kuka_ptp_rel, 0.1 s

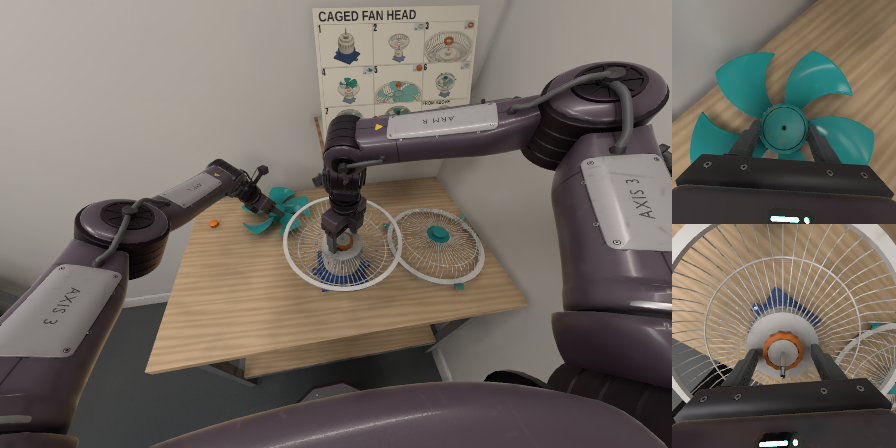R joints 111 25 -114 99 -72 16 124, 486 -95 157, 1 0 -100, 62 -78 0, 76. L joints 84 7 -125 29 -32 33 87, 748 110 40, 31 -37 -88, -77 -64 0, 65. Torso joints 743. Base. Head -10 49. Camera 136 -14 631, 64 -11 -76, -17 -99 0

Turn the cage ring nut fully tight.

R: PTP_REL {A1 2.07, A2 2.65, A3 -0.41, A4 2.43, A5 -0.53, A6 0.56, A7 -0.59}
L: PTP_REL {A1 3.05, A2 1.52, A3 0.43, A4 3.59, A5 -1.80, A6 0.00, A7 -0.42}
L: GRIP(55.4)
